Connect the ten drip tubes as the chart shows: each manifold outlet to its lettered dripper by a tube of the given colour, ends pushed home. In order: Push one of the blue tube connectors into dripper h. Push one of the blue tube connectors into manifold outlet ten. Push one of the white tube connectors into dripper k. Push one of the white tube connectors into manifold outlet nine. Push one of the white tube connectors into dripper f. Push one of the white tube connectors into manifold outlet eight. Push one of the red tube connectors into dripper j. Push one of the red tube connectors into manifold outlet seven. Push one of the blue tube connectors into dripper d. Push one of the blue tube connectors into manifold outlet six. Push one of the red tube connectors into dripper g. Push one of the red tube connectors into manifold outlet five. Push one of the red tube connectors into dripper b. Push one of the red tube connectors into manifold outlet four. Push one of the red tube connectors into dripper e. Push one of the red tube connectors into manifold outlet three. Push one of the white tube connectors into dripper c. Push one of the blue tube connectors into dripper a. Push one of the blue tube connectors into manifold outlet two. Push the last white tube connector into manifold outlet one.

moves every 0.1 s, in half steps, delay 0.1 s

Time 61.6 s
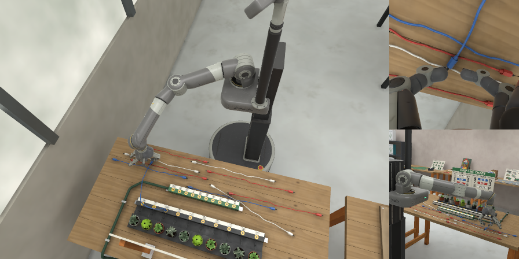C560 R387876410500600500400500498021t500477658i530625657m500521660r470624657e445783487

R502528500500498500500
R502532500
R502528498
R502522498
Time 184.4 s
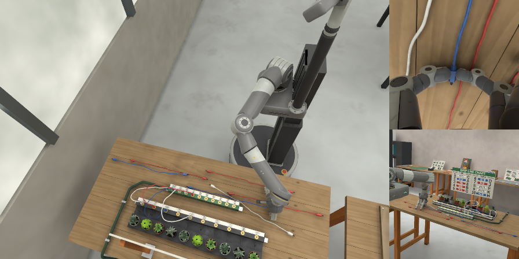C560 R574887333501600501510499599007t500483658i530615664m500513660r470620661e531783415

hold
R500496500t500507497i500497502m500489495r500498502
R500490500498500502500
R494476500496500504500t500508496i500497502m500488493r500499501
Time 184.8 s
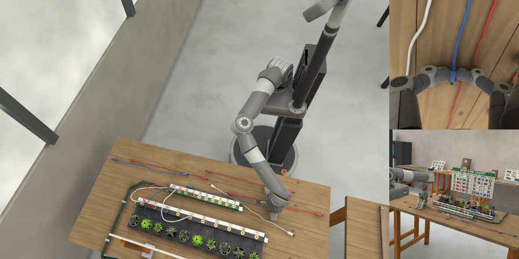C560 R574886333501600501510499599006t500483658i530613666m500512660r470617663e531783414

R488458502494498504500i500497502m500487493
R472438509494498504500t500509495i500497502m500486492
R459424515494496506500e459448531
R443416518492496508500t500510495i500497502m500484491r500499501
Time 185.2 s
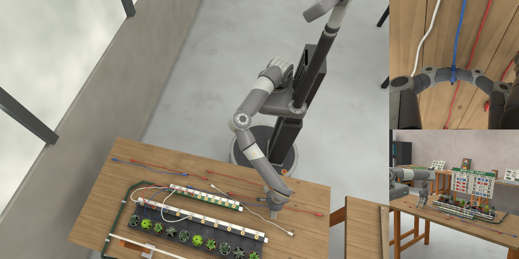C560 R571877333497600497509503600006t500483658i530610668m500512660r470616665e527775417

R433410520492496508500
R427406525494494508500t500511494i500497502m500483490r500498501e454436554
R425408525494494508500e458444555
R425408523494496508500t500511493i500497502m500481488r500498501e464444555
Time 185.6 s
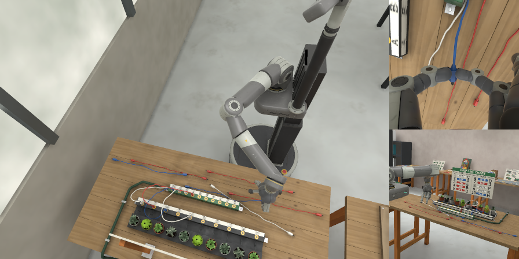C560 R555855338491599490504511599006t500484658i530607670m500512660r470614666e514759431

R425408523494496508500t500512493r500495503e470442555
R425408525494496508500i500497501m500480488r500493504e472446559
R425406525494496510500t500513492i500497501m500479487r500493504e476448561
R423406523494496510500i500498501m500479486r500493504e480450561
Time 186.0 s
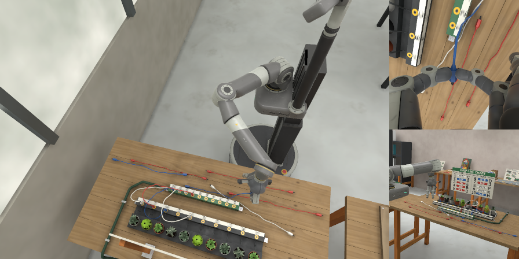C560 R538835343485598484500516599005t500484658i530603672m500512660r470608669e507747444

R425408523494496508500e484454559
R425410525496496510500t500514491i500498501m500478485r500495503e488456558
R425410525496494510500e492458554
R427412529498492510500t500515491i500497502m500476484r500497502e494462554
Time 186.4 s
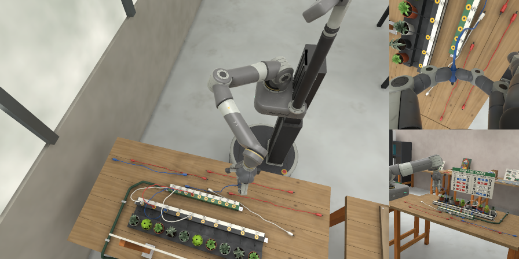C560 R521814348478595479495521598005t500484658i530601673m500512660r470602673e504737458

R427418537500492512500e496464554
R432430550502492514500t500516490i500497501m500475483r500497501e496466560
R436444566504492514500e494472568
R441458584506492514500t500516489i500497501m500474481r500497501e493478582
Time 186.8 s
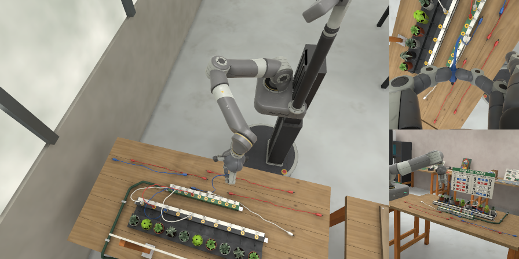C560 R505797358471593477486520597005t500484658i530598675m500512660r470598675e502730472

R441466596506490514500e493484592
R443470602506490514500e497488598
R444472604506492514500i500498501r500498501e501492600
R444474604506492514500e505496600
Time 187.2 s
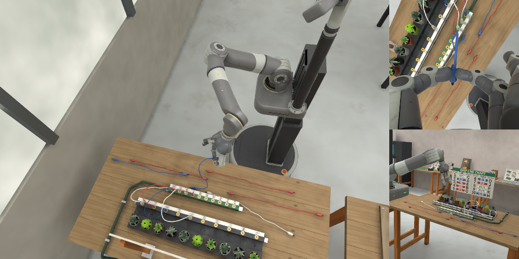C560 R493790376464591478478515597005t500484658i530596675m500512660r470597675e501728488

R442474604508492514500e509502598
R444474604508492512500e513508596
R445474600508492512500e517510593
R451478590508494512500e517512581
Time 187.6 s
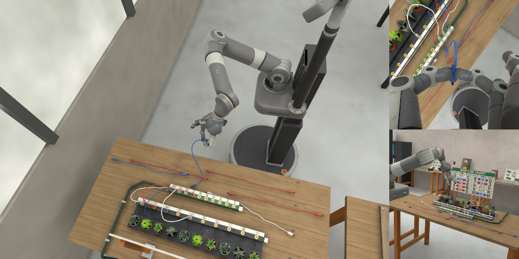C560 R478783402456587480470507595005t500484658i530595676m500512660r470595676e504729517

R457482578506494510500e516516565
R470486553504496506500e514512548
R481490535504498504500e509506526
R491496516
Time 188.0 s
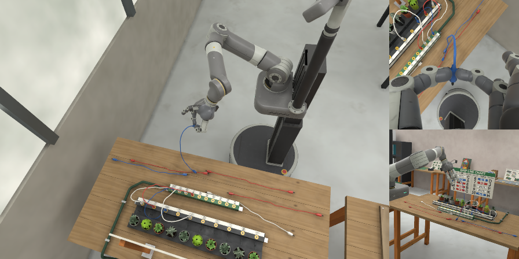C560 R470780416451585481465502594005t500484658i530595676m500512660r470595676e506732527

hold
hold
hold
hold
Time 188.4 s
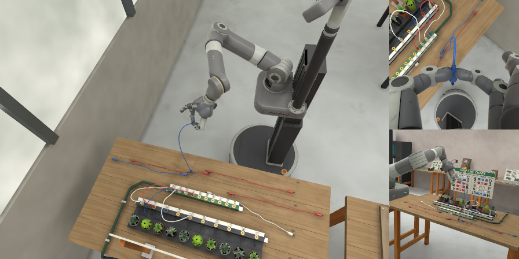C560 R469779418451585482465500594005t500484658i530595676m500512660r470595676e507733529

hold
R502500500
hold
hold
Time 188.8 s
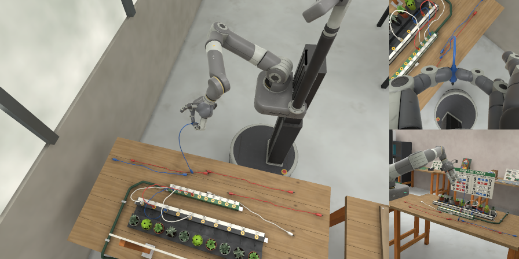C560 R469779418451585482465500594005t500484658i530595676m500512660r470595676e507733529

hold
R502514494498500504500
R506530486498500506500
R509550478496500510500e486522486
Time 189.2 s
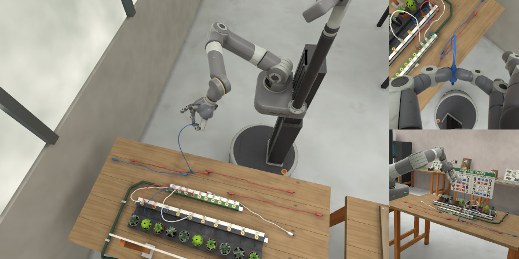C560 R470782417449584481465500594005t500484658i530595676m500512660r470595676e506733528

R515570469494500514500e477534481
R519590461493500518500e471544469
R520602453493500522500e466546457
R524604447493500524500e466544435
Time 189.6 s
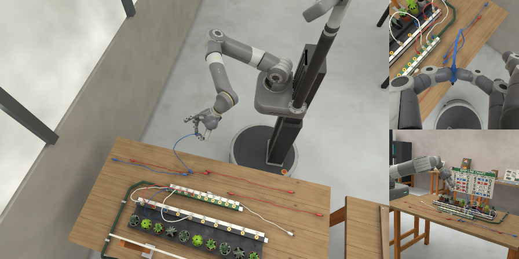C560 R473798410440577478465500594005t500484658i530595676m500512660r470595676e502739524

R526600443493500524500e465546421
R530592435493502524500e468542395
R531582425493504526500e474542371
R533572417495504528500e483544355
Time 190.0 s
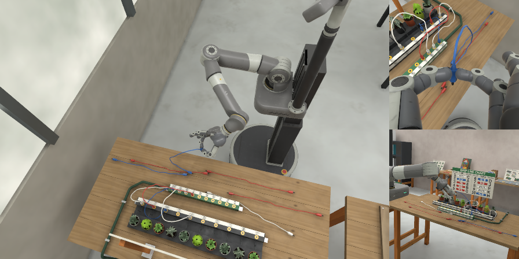C560 R479821394425562475467498594005t500484658i530595676m500512660r470595676e493751498

R533564413497504528500e497548346
R535562411495502528500e511558348
R535562407493498530500e521568359
R535564407489492530500e526574383
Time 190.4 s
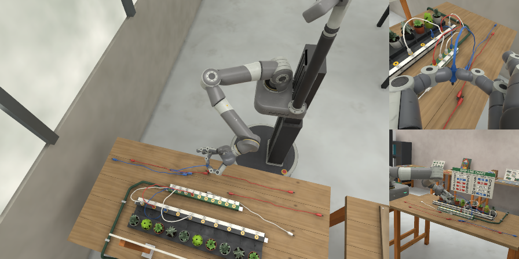C560 R486835374414543475469495595005t500484658i530595676m500512660r470595676e495764466

R537566407485484529500
R535564409483476527500
R535564409483470525500
R531564419483470523500
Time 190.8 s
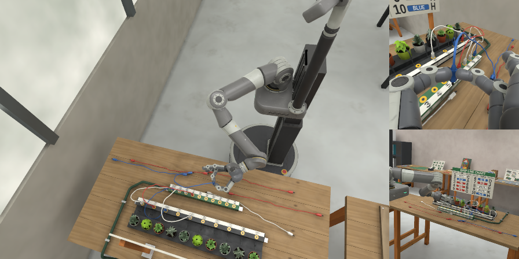C560 R493847356412524460458498591005t500484658i530595676m500512660r470595676e501775450

R526560431485472521500
R518556447488478514500
R513552466492486508500
R505546482496492504500
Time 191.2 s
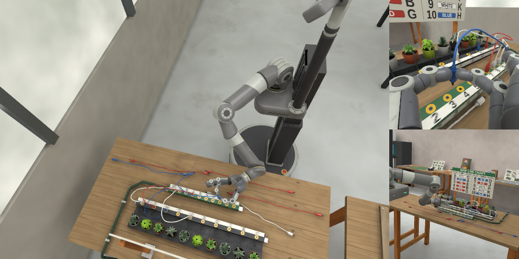C560 R498860342418508444444500583005t500484658i530595676m500512660r470595676e509786438

R502536494
R500526500
R500518502
R498508500
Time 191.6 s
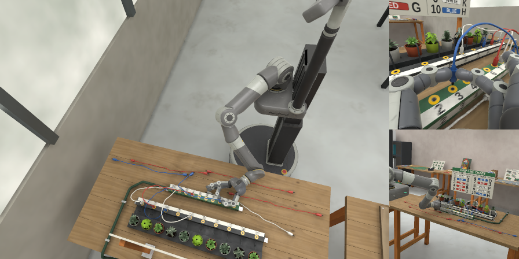C560 R499868340419506442442500581005t500484658i530595676m500512660r470595676e513793435

hold
hold
hold
hold
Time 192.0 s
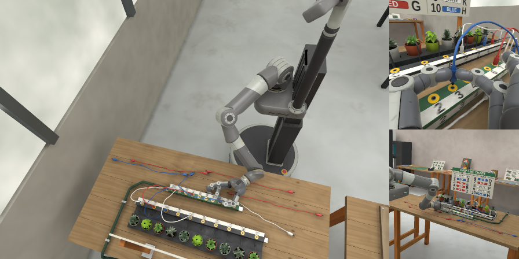C560 R499868340419506442442500581005t500484658i530595676m500512660r470595676e513793435

R500504500
R500508500
R500508502
R500508502
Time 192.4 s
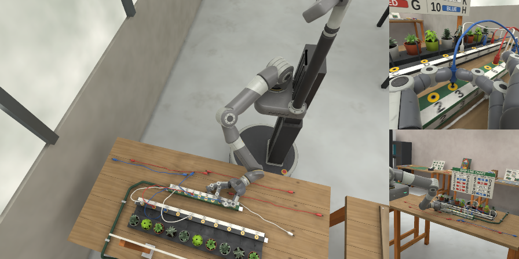C560 R499869340419506442442500581005t500484658i530595676m500512660r470595676e513793435

R500510500
R500510500
R500510500
R502512502
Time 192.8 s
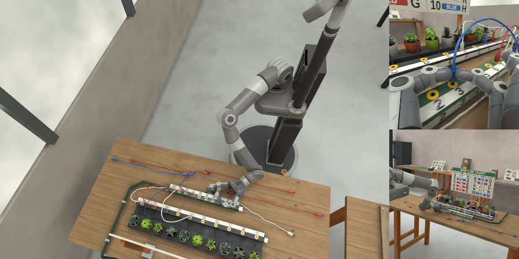C560 R498871340419506442442500581005t500484658i530595676m500512660r470595676e514795434

R502510502
hold
hold
hold
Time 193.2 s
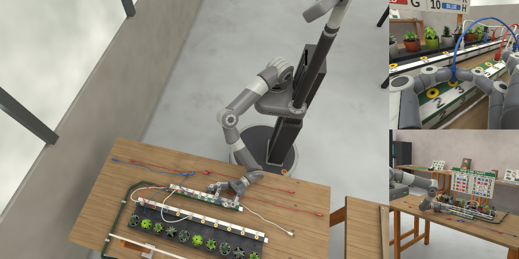C560 R499872340419506442442500581005t500484658i530595676m500512660r470595676e514796434

R500502502t500512493m500479486
R500500502t500504498m500492496
Rt500499500m500501500
Rt500498500m500502500
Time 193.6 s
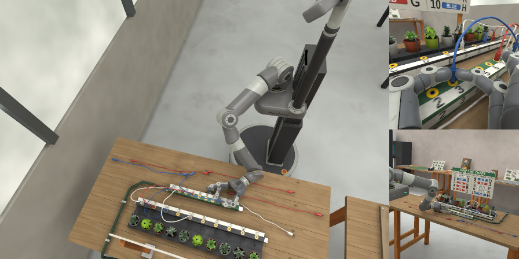C560 R499872340419506442442500581006t500484658i530595676m500512661r470595676e514796434

R500500500t500496500m500504500
Rt500495500m500504500
R500498498506508492500t500493500i500514493m500508500r500514492e504486490
R498498498513518480500t500496500i500517491m500506500r500517491
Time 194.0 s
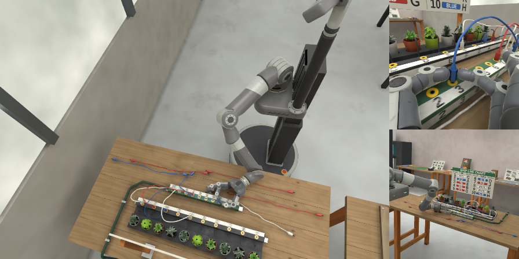C560 R498872340418509444444500583016t500478658i530598675m500518661r470598675e514794434

R498496496517526471500i500517490r500517490
R498498498519530465500i500516489r500515490
R498498496517532461500i500513490m500500499r500513490
R498500496515532459500i500509492
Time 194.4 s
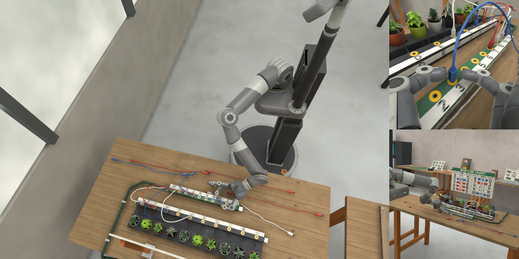C560 R498872340413533462460500592022t500476658i530617663m500522661r470617663e514791433

R498500498513532460500i500505496r500505496
R498500500511530462500t500505500m500496500r500503498
R498500500509526464500i500501499m500495500
R498500500505520472500t500505500m500495500
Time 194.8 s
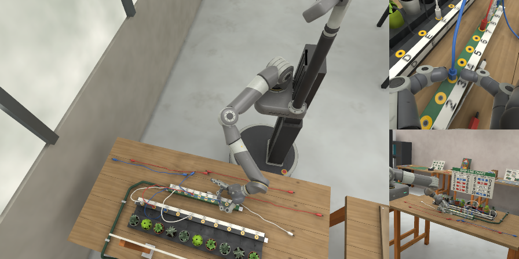C560 R498873340421560486482500598018t500478658i530625657m500520660r470625657e515789431

R498500500501512484500t500499500m500495500
Rm500495500
Rt500499500m500499500
Rt500506497i500503497m500492495r500499500
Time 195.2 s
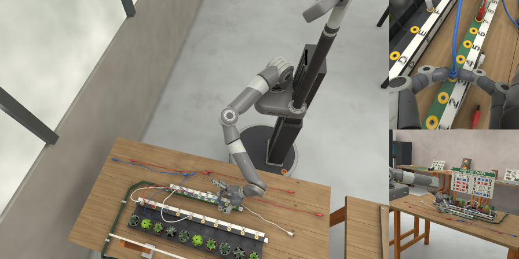C560 R497874340427568493490500600012t500479658i530620661m500514660r470623659e515788430

Rt500513493i500499500m500483489r500496503
Rt500517490i500496503m500476484r500493505
Rt500515491i500495504r500494505
Rt500516492i500496503m500476485r500496503
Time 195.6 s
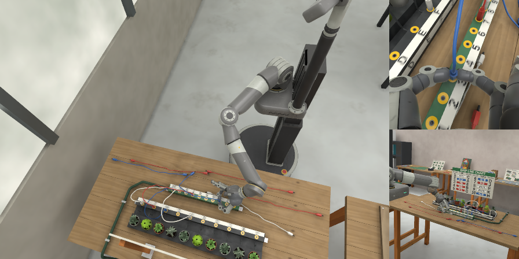C560 R497874340427568493490500599007t500482657i530612667m500513659r470612668e515788431

Ri500497502r500498502
Rr500498501
Ri500498501
Rt500515491i500497502m500475484r500497502
R500498502i500496502r500495503
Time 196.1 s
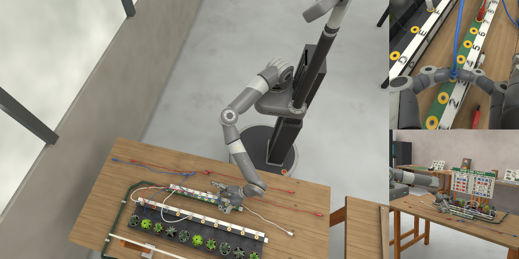C560 R497874340427568493490500599007t500483657i530608670m500513659r470608670e515788431

hold
hold
R500494502i500496502r500498501
R500488500i500495503r500498501
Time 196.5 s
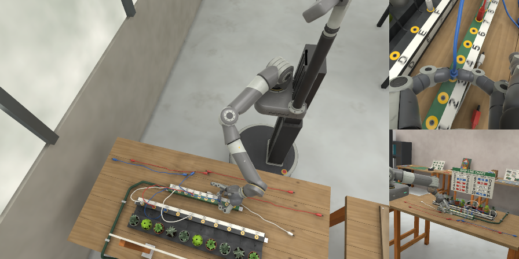C560 R497874340427568493490500599007t500483657i530604672m500513659r470603673e515788431

R500476494498494498500e490492508
R498466486494488498500i500496502r500498501e481486521
R493460472490482496500i500499500r500498501e477480525
R488454454488474496500e475476529
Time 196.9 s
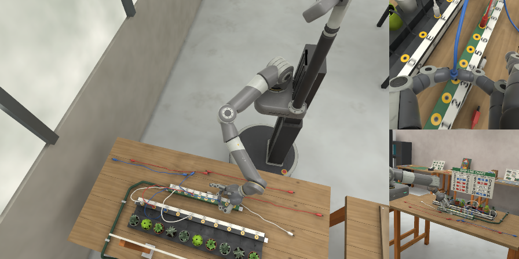C560 R497868338428568486484503599007t500483657i530599675m500513659r470602674e513786433

R486458436488466498500i500498500r500498501e481480523
R481470425492460500500e488484512
R481490417500458504500i500496502r500498501e502494496
R481508419506460508500e513502484
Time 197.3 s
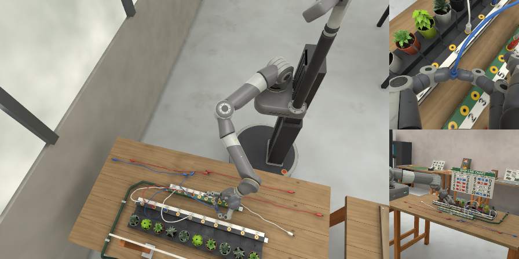C560 R493860323435568465459509591007t500483657i530596675m500513659r470600675e510782436

R488524432508466508500e519510477
R490530452506472508500
R495532472502482506500
R496530486500490502500
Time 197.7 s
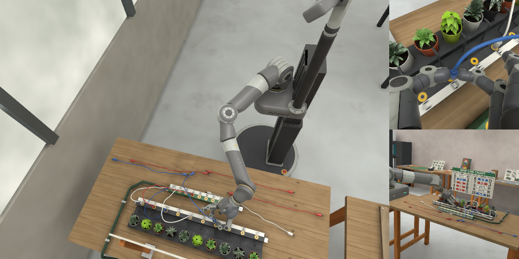C560 R491866308441566454439500579007t500483657i530594677m500513659r470599675e514784431

R500524494
R500514500
R502506502500500500500
hold
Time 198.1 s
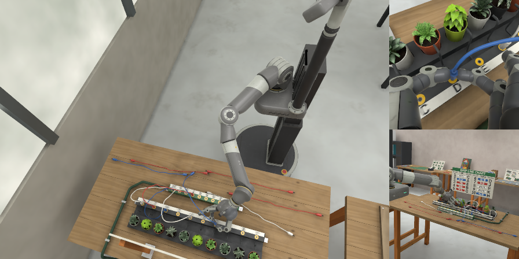C560 R491870308442566453437500578007t500483657i530594677m500513659r470599675e515786430

hold
R500504500
R500510500
R500512502
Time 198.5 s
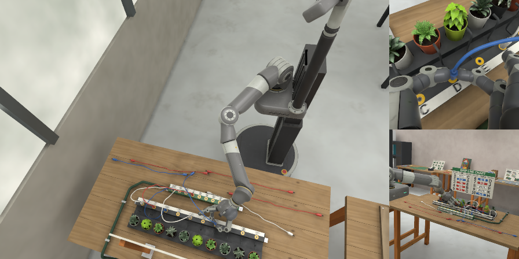C560 R491870308442566453437500578007t500483657i530594677m500513659r470599675e515786430

R500510502
R500512502
R500512500
R500508500
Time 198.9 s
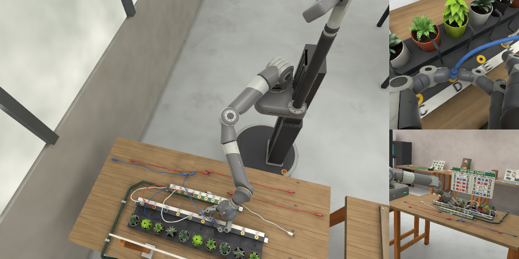C560 R491873308442566453437500578007t500483657i530594677m500513659r470599675e516788430

hold
hold
R500506502
R500510502
R500514502
